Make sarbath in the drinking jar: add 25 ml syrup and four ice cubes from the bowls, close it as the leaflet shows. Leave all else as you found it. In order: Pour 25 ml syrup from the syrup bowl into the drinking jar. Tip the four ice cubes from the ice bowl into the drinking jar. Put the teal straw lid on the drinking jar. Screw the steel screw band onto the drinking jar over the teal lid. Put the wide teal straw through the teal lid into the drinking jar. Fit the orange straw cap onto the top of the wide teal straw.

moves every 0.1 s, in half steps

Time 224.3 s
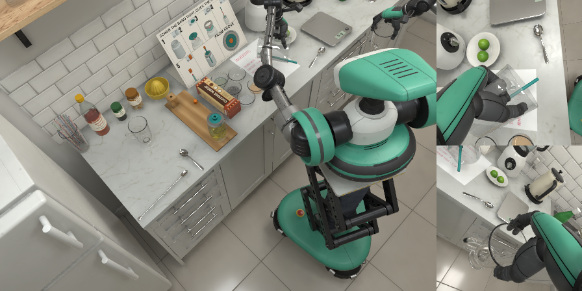C559 R642776538500600500432500573073t515504624i523593626m506592625r490543556l478542550e715754464 L535785547497589454471455416000t531470625i521468578m506466576r491469573l480466569e517758471

Lt500493499i499505495l498496505
Ll498497506
Lt502493499l499499505
Li500505495l501503501
Ll502505498
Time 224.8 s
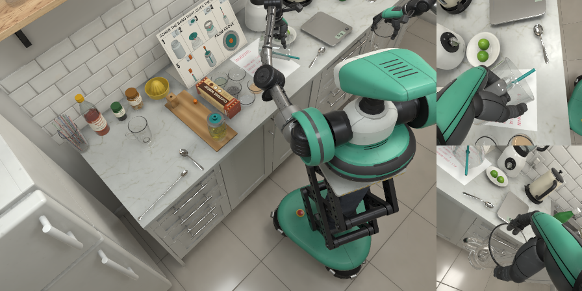C559 R642776538500600500432500573073t515504624i523593626m506592625r490543556l478542550e715754464 L535785547497589454471455416000t531471626i521468578m506466576r491469573l477462578e517758471

Li500503496l501505496
Ll501504493
Li500503497l501503492
Ll501501494
Ll501498497
